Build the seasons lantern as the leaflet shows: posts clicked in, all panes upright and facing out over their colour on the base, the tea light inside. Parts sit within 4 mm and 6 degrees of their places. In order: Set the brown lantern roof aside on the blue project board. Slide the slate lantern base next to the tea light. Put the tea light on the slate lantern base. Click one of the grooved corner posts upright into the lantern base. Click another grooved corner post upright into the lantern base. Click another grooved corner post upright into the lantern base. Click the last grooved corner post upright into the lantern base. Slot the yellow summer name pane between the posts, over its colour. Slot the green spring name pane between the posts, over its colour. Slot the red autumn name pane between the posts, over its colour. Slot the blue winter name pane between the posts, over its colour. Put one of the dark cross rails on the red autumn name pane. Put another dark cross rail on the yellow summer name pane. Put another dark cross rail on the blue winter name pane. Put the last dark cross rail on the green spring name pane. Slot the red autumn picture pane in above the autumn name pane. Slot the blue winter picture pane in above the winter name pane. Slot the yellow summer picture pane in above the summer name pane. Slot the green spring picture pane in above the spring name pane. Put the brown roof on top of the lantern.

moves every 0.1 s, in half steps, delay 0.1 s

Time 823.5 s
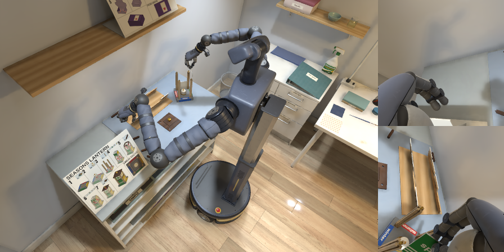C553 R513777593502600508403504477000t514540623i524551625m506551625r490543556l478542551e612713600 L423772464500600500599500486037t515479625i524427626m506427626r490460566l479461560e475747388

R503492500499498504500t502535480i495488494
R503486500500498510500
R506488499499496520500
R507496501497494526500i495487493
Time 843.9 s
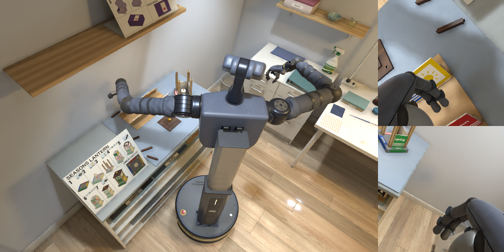C553 R649772559500600500432501573024t515527625i523567625m506566625r490540566l478539560e690713469 L399825532464588530432453556029t515475624i524431625m506431625r490460566l479461560e428744467

L497508503t500497500i500503500m500504500
L494516506t500496500i500504500
L491526510t500496500i500504500m500504500
L485532512t500496500i500504500m500504500
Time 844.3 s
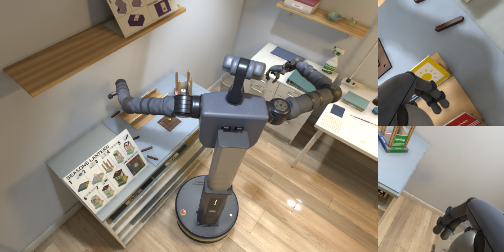C553 R649772559500600500432501573024t515527625i523567625m506566625r490540566l478539560e690713469 L398827533464589529432453556022t515472624i524434625m506435625r490460566l479461560e429746468

L487528511t500496500i500504500m500504500
L490518508i500504500m500504500
L494508502t500496500i500504500m500504500
L500502500t500496500i500504500m500504500
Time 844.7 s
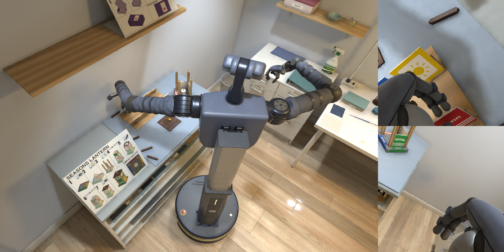C553 R649772559500600500432501573024t515527625i523567625m506566625r490540566l478539560e690713469 L395832535464589529432453556013t515467624i524439625m506439625r490460566l479461560e433750475

Lt500496500i500504500m500505500
Lt499496500i500504500m500505500
Lt499496500i500504500m500505500
Lt500496500i500505500m500505500
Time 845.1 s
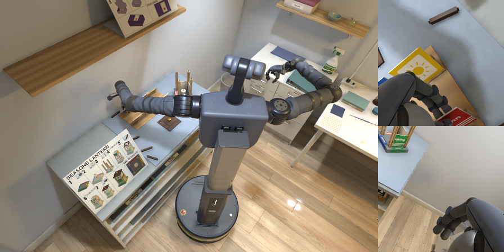C553 R649772559500600500432501573024t515527625i523567625m506566625r490540566l478539560e690713469 L395833535464588529432453556003t515462624i524444625m506445625r490460566l479461560e433750475

L500500500t500499500i500505500m500501500
Lt501492497i499503499m500504498r500500499l500500499
Lt503476489i497509495m499510493r500500497l500500498
Lt505463479i496515491m498517489l500500497
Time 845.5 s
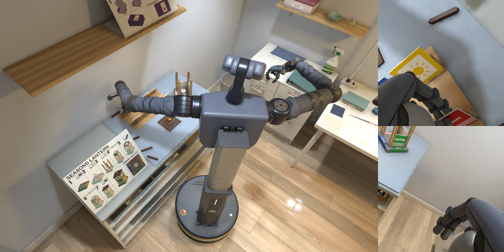C553 R649772559500600500432500573024t515527625i523567625m506566625r490540566l478539560e690713469 L395832535464588529432453556000t515461624i524447625m506447625r490460566l479461559e433750475

Lt506462477i496518490m498519488r500500497
Li494518491r500500497l501500497e496486499
Lr500500497e492478503
Lt506464478r500500497l501499498e493476505
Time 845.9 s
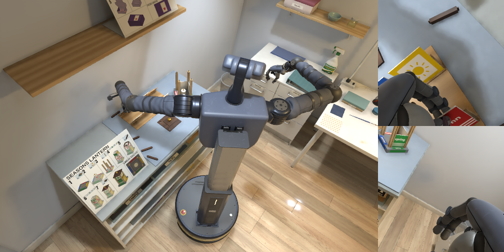C553 R649772559500600500432501573024t515527625i523567625m506566625r490540566l478539560e690713469 L395833535464588529432453556000t515458623i524447625m506447625r490460562l479461556e433749475

Lr500500497l500500498e496480506
Le496480506
Lr500499497l500500498e496480508
hold
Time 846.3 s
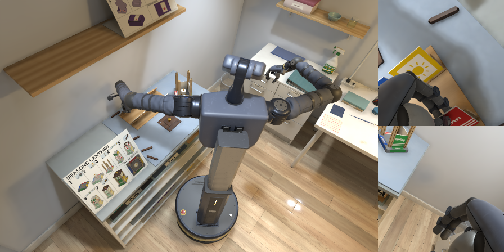C553 R649772559500600500432501573024t515527625i523567625m506566625r490540566l478539560e690713469 L395833535464588529432453556000t515458623i525447625m506447625r490460559l479461553e432744477

Le498482507
Lr499499499l500499499e499478509
Le500478511
hold
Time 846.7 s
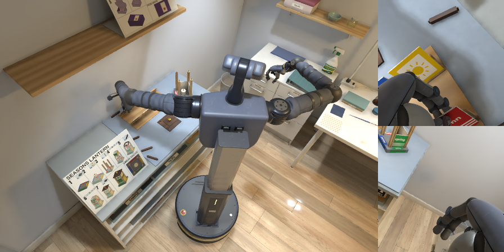C553 R649772559500600500432501573024t515527625i523567625m506566625r490540566l478539560e690713469 L395833535464588529432453556000t515458623i525447625m506447625r490459557l479460552e431741478

L500500500t505464479i494519490m498520488r500498499l500499499e501484510
Le501484510
hold
hold
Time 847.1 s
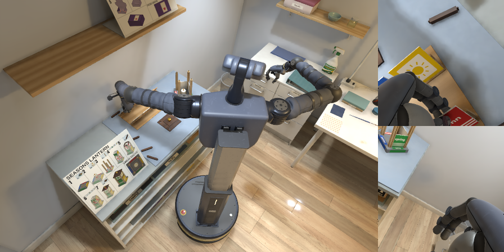C553 R649772559500600500432501573024t515527625i523567625m506566625r490540566l478539560e690713469 L395833535464588530432453556000t515458623i524447625m506447625r490457556l478458551e431737481

hold
hold
L503492497
L505480496
L506456494
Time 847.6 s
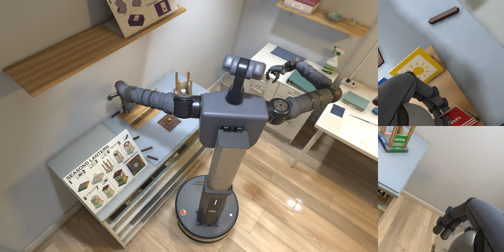C553 R649772559500600500432501573024t515527625i523567625m506566625r490540566l478539560e690713469 L395833535464588529432453556000t515458623i523447625m506447625r490457556l478458551e431737480

L506432494
L504408494
L501394497
L500386500
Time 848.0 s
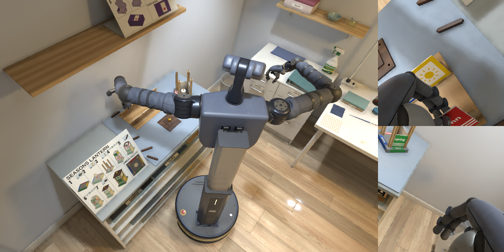C553 R649772559500600500432501573024t515527625i523567625m506566625r490540566l478539560e690713469 L397822534464588529432453556000t515458623i523447625m506447625r490457556l478458551e425728473

L500386500
L500394500
L500406500500500500500
L500432500
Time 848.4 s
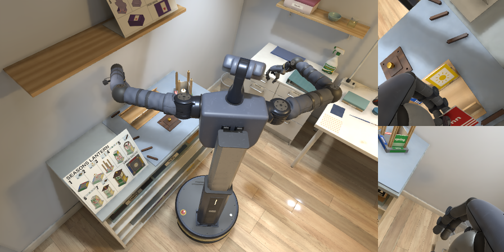C553 R649772559500600500432501573024t515527625i523567625m506566625r490540566l478539560e690713469 L397795533464588530432453556000t515458623i523447625m506447625r490457556l478458551e422720465

L500458500
L500480500
hold
hold
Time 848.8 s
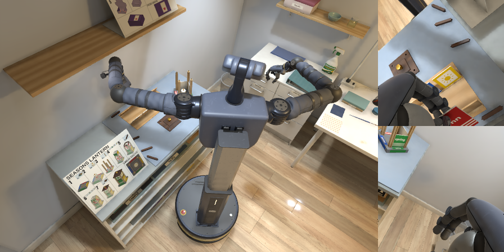C553 R649772559500600500432501573024t515527625i523567625m506566625r490540566l478539560e690713469 L397784533464588530432453556000t515458623i523447625m506447625r490457556l478458551e421718463

hold
R500504500 L500506500
R500516500e500510500 L500516500e500510500
R500532500e500524500 L500532500e500524500
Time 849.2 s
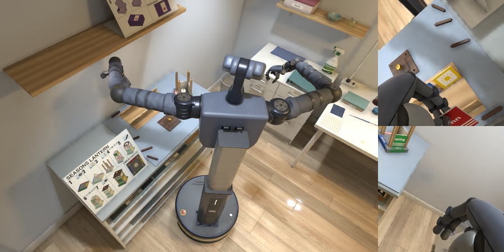C553 R649773559500600500432500573024t515527625i523567625m506566625r490540566l478539560e690713469 L397785533464588530432453556000t515458623i523447625m506447625r490457556l478458551e421718463

R500546500e500538500 L501546502e500536500
R500546500e500542500 L501546502e500540500
R500544500e500542500 L500542500e499542498
R502542499e500544500 L500542500e499544498
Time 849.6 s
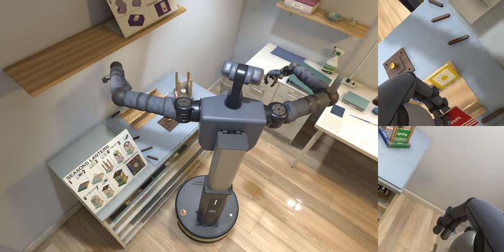C553 R649782559500600500432501573024t515527625i523567625m506566625r490540566l478539560e690720469 L397794534464588530432453556000t515458623i523447625m506447625r490457556l478458551e421725463

R502544499e500546500 L499544498e499546498
R500544500e500546500 L500544500e499546498
R500536500e499544498 L500536500e499544496
R500522500e501532497 L500522500e499532496
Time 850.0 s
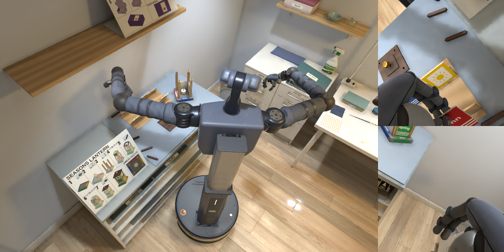C553 R649792559500600500432501573024t515527625i523567625m506566625r490540566l478539560e690729469 L397804533464588530432453556000t515458623i523447625m506447625r490457556l478458551e421735463

Lt505465480m498520487
R499500498
hold
hold
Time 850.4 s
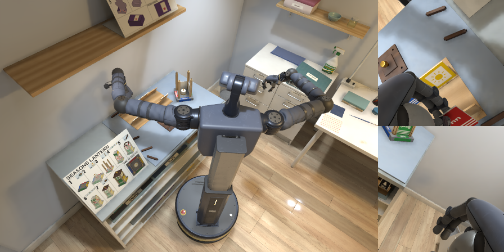C553 R649793559500600500432500573024t515527625i523567625m506566625r490540566l478539560e690734469 L397805533464588530432453556000t515458623i523447625m506447625r490457556l478458551e421739463

hold
L513496508499496498500
L527490516499492496500
L551482531498488494500
L570474543495482491500
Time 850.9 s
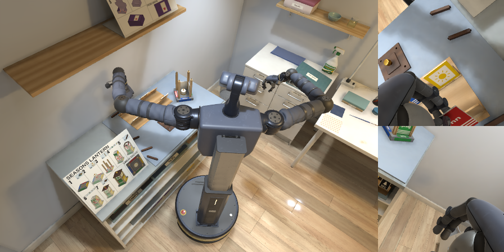C553 R649793559501600500432501573024t515527625i523567625m506566625r490540566l478539560e690734469 L399805535464589528430454554000t515458623i523447625m506447625r490457556l478458551e421739464

L587466554493476487500
L595464557493474487500
L597464559495474487500
L597464559497472484500
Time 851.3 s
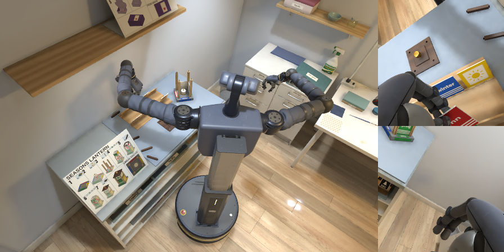C553 R649794559501600500432501573024t515527625i523567625m506566625r490540566l478539560e690734469 L417798545467593519419462544000t515458623i523447625m506447625r490457556l478458551e425739474

L597462559497472484500
L597464559497474484500
L597464559499474485500e528488549
L597464557501472485500
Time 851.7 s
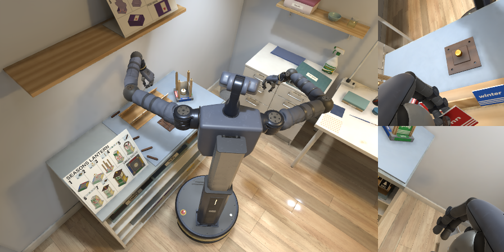C553 R649793559501600500432501573024t515527625i523567625m506566625r490540566l478539560e690734469 L438791557475596510408473527000t515458623i523447625m506447625r490457556l478458551e431738486

L597464557501472485500
L597468557501472485500
L597468559503472484500
Re500500500 L595470557503472484500t504465480e535492538
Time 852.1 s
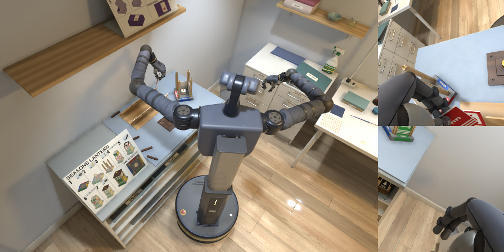C553 R649794559500600500432501573024t515527625i523567625m506566625r490540566l478539560e690733469 L459783570484599506402483508000t515458623i523447625m506447625r490457556l478458551e438737495

L597470557503472484500e534492537
L596472555504474486500e537492533
L585484548504476488500
L567494540505480490500
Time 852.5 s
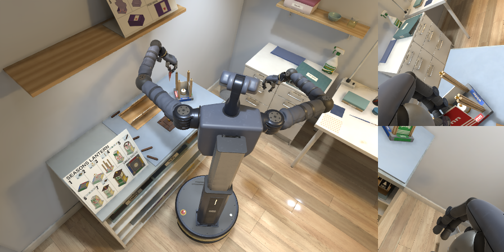C553 R649794559500600500432500573024t515527625i523567625m506566625r490540566l478539560e690733469 L480777582494600505401494487000t515458623i523447625m506447625r490457556l478458551e445735504

L543502525504488492500
L521510512502494495500
L506508504
hold
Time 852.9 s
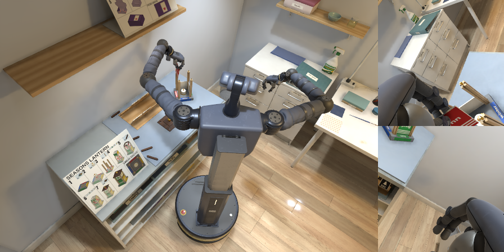C553 R649794559500600500432501573024t515527625i523567625m506566625r490540566l478539560e690734469 L491777588498600506403500477000t515458623i523447625m506447625r490457556l478458551e449736507

hold
hold
L497502499502502495500
L495502498504504488500
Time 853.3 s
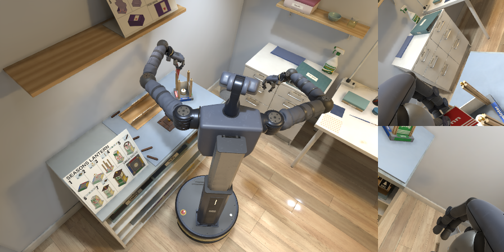C553 R649794559500600500432501573024t515527625i523567625m506566625r490540566l478539560e690734469 L491777589499600507403501477000t515458623i523447625m506447625r490457556l478458551e449736507

L492506496505506485500
L494510496504506486500
L497514497501504491500
L500512500501502496500
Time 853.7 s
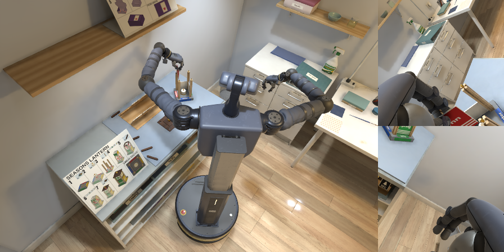C553 R649794559500600500432501573024t515527625i523567625m506566625r490540566l478539560e690734469 L490779588509599510402511481000t515458623i523447625m506447625r490457556l478458551e448740505

L502512499
L502512499
L499510496
L499506496t504466481m498521486
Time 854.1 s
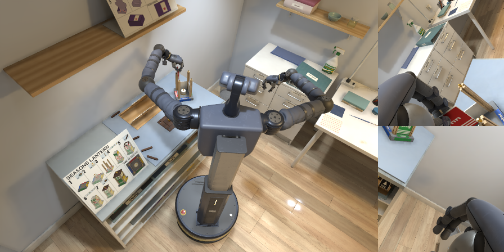C553 R649794559500600500432501573024t515527625i523567625m506566625r490540566l478539560e690734469 L491782588511599510402512482000t515458623i523447625m506447625r490457556l478458551e448741505

L499506503493500498500
L500506511487500498500
L501504510489500498500
hold
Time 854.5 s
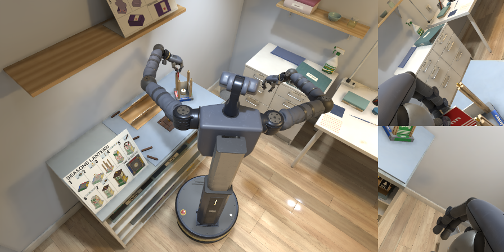C553 R649793559501600500432501573024t515527625i523567625m506566625r490540566l478539560e690734469 L490783588512599505403512481000t515458623i523447625m506448625r490457556l478458551e450742507

hold
hold
hold
hold
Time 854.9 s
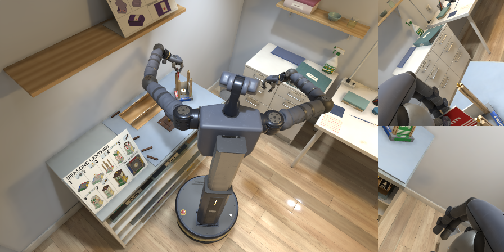C553 R649793559500600500432501573024t515527625i523567625m506566625r490540566l478539560e690734469 L490783589512599503403513481000t515458623i523447625m506448625r490457556l478458551e452742509

L501508502t502472486i497515493m498517489
L500516500t501478491i497512495m499514492
L500528500499500503500t500482493i497509496m499512493
L500536500498500507500t500484494i497507497m500511494
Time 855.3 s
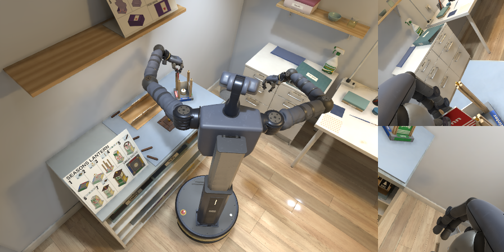C553 R649794559500600500432501573024t515527625i523567625m506566625r490540566l478539560e690734469 L491786589512599503403512481000t514459624i524447625m504448624r490457556l478458551e452743509

L503546501496500518500t500486495m500510495e513500508
L507552502496500529500t499487495i498506497m497509495e518490515
L510552503494500536500t499488496i498505498m499508496e524490515
L507552502494500536500t500489496
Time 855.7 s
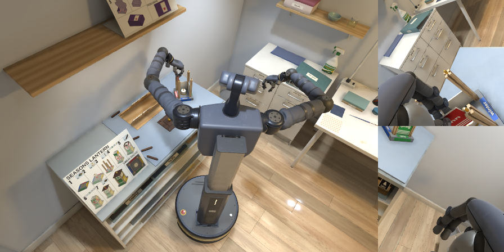C553 R649794559500600500432501573024t515527625i523567625m506566625r490540566l478539560e690733469 L491796589496600500402496480000t514460624i524447625m505448625r490457556l478458551e454743510

L507548502494500536500i499505498m500507496
L506550500492500537500
L504556501494500536500i499504498
L505562502494500532500
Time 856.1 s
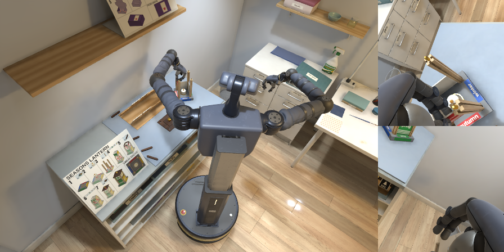C553 R649793559501600500432501573024t515527625i523567625m506566625r490540566l478539560e690734469 L491807589470595494407469481000t514461624i523448624m506448624r490457556l478458551e462743515

L503566501495498523500t500489496i499503499m500506497
L500568500498498511500
L497560499499500504500
L497548499i500503499
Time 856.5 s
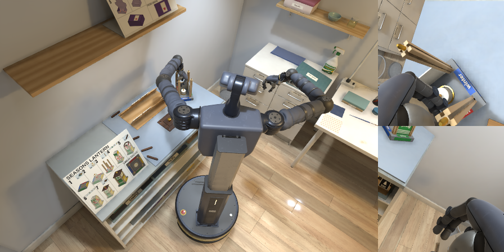C553 R650794559500600500432500573024t515527625i523567625m506566625r490540566l478539560e690734469 L492820589457590492412456482000t514463625i523448624m507447624r490457556l478458551e470748518

L497532499
L497518499
hold
hold
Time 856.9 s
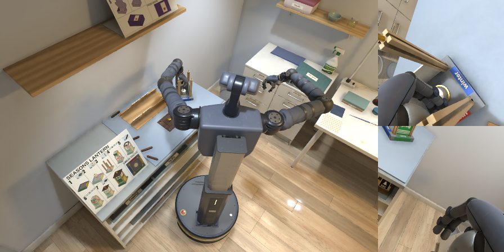C553 R650794559500600500432500573024t515527625i523567625m506566625r490540566l478539560e690734469 L492826589457590492412456482000t514463625i524448624m507447624r490457556l478458551e472752519

hold
Lt500490497i499502500m499505498
Lt500497499i500501500m500502499
L498498501t500501500i500499500m500499500e502490499
L498496501t500502500i500498500m500498500
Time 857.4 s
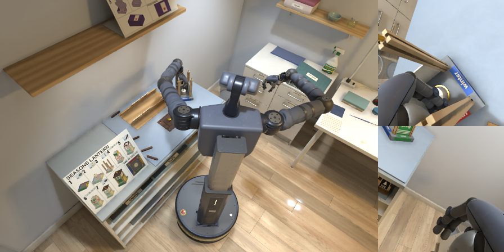C553 R649794559500600500432500573024t515527625i523567625m506566625r490540566l478539560e690734469 L491826589457590492412456482001t514463625i524447625m507447624r490457556l478458551e472752519

L498490501t500503500i500497500m500496500
L499484498t500504500i500496500m500496500
L500466500t500509500i501489500m500489501r500502504l500501504
L502448499t501507500i500489500l500501503
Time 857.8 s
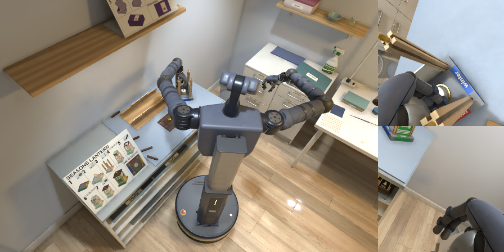C553 R649794559500600500432501573024t515527625i523567625m506566625r490540566l478539560e690733469 L491824589457590492412456482010t514467625i524442625m507442625r490457556l478458551e472750519

L502428499i500493500r500502506l501502505
L502416499l500500503
L499402498r500500504l500499503
L499396498r500500502l500500502e489446498
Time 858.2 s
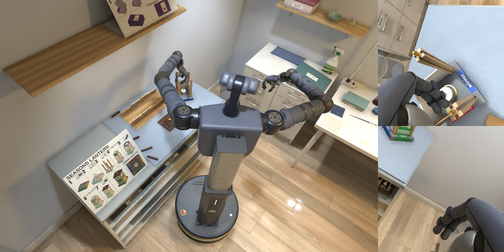C553 R649794559500600500432501573024t515527625i523567625m506566625r490540566l478539560e690733469 L491808589457590492412456482025t515473625i524433625m507434626r490459562l478460556e468743518

L500400500r500500502e497446499
L500412500r500500502e503454501
L502438499l501500501
L500458500r500500501
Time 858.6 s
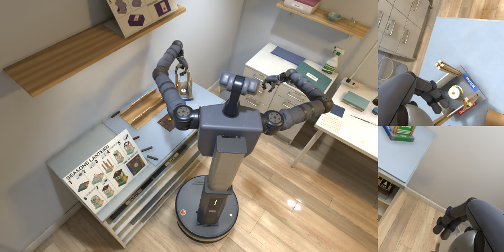C553 R649794559500600500432501573024t515527625i523567625m506566625r490540566l478539560e690734469 L491790589457590492412456482025t515473625i524433625m507434626r490459565l478460558e467733518

L499482498
Ll500501501
hold
hold
B500500505
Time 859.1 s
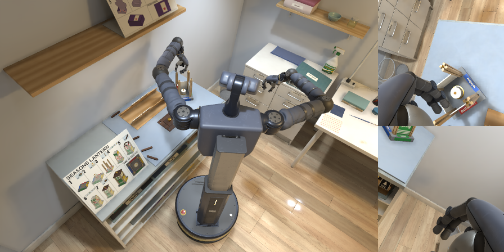C553 R649794559500600500432501573024t515527625i523567625m506566625r490540566l478539560e690733469 L491784589457590492412456482025t515473625i524433625m507434626r490459566l479461559e467730517

B500500518
R498498501 L496500501 B500500537
R494498502 L492502501 B500500553
R490498503500498500500 B500500561
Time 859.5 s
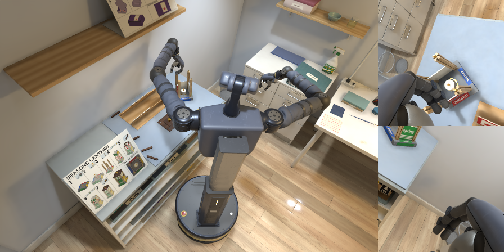C553 R643794564500600500429500570024t515527625i523567625m506566625r490540566l478539560e688733475 L484784586457590490413456478025t515473625i524433625m507434626r490459566l478461559e463730513

L493502498 B500500560
B500500552
B500500537
R508500497 L508496501 B500500518
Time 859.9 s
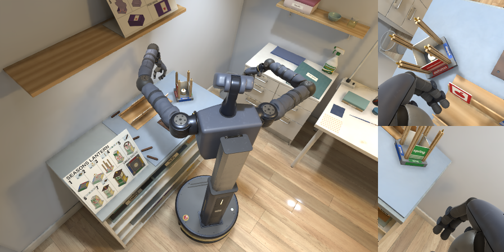C553 R613793578500600500416500555024t515527625i523567625m506566625r490540566l478539560e676734498 L453784569460590482419456462025t515473625i524433625m507434626r490459566l478461559e448730495

hold
R506502499 L506500503
R504500500500502500500
hold
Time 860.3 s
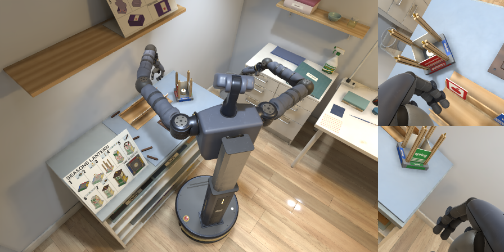C553 R612794578500600500415500553024t515527625i523567625m506566625r490540566l478539560e674734501 L452784567460590481419456460025t515473625i524433625m507434626r490459566l478461559e446730492

hold
R498500500
hold
L502498500
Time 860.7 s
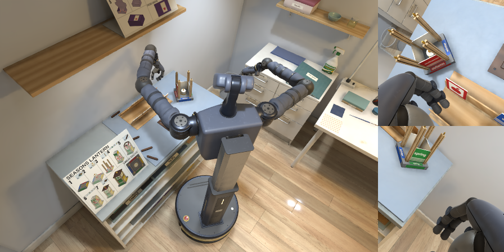C553 R612794578500600500416500554024t515527625i523567625m506566625r490540566l478539560e674733501 L451784567460590481419456460025t515473625i524433625m507434626r490459566l478461559e446730492

hold
L500500498t500502500i500498501m500498500
L495508492500506498500
L493516485502514498500i500499500
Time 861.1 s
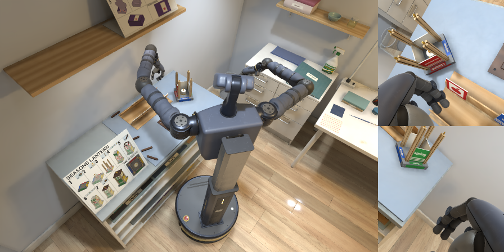C553 R612794578500600500416500554024t515527625i523567625m506566625r490540566l478539560e674734501 L451784567460590481419456461027t515474625i524432626m507433626r490459566l478461559e446730492

L485532469502526496500
L480548456501540494500
L473562442501550490500
L470566436501556488500
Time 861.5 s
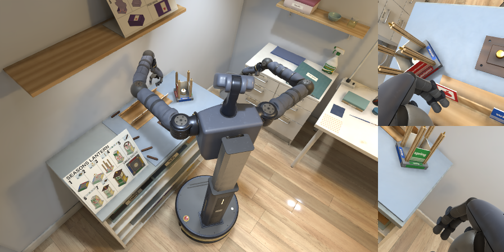C553 R612794578500600500416500554024t515527625i523567625m506566625r490540566l478539560e674734501 L448792560460591492411460480028t515475625i524432625m507432626r490459566l478461559e440734487

L468570435499558488500
L468570435499558490500e468528459
L468572435497560490500e475524464
L468570437497560488500
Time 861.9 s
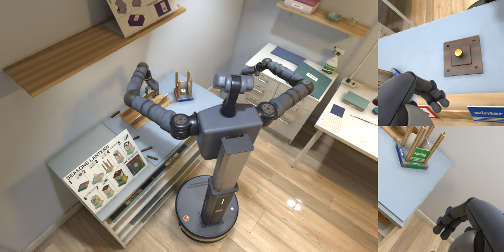C553 R612794578500600500416500554024t515527625i523567625m506566625r490540566l478539560e674734501 L442808547468594507408467520028t515475625i524432625m507432626r490459566l478461559e431742476

L471566440495556488500
L473560446495550492500
L480546460495538494500
L488528475496524496500
